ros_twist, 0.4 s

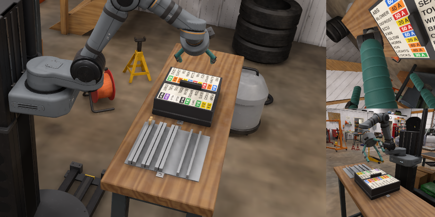R 582 217 214, 12 76 -64, 6 -65 -76, 126. Base. Camera 499 -1274 927, -1 83 -55, 99 8 11

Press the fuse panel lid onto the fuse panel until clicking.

finished: true
